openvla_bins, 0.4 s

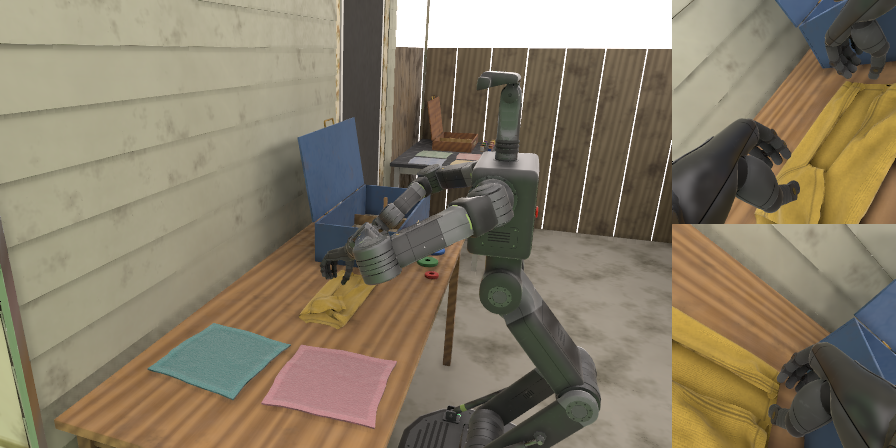R 73 135 1891, -8 93 35, -89 -22 39, 30, tips 15 25 124, 21 69 125, 4 69 125, -13 70 122, -28 72 109. L 9 172 1687, -13 90 42, 67 39 -63, 30, tips 15 -24 124, 21 -69 125, 4 -69 125, -13 -70 122, -28 -72 110. Base. Camera 1572, 1 -95 -31

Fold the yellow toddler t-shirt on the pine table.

140 124 123 126 121 120 79 128 128 128 128 128 128 128 128 128 128 128 128 128 128 128 121 112 159 117 173 137 79 128 128 128 128 128 128 128 128 128 128 128 128 128 128 128 128 128 128
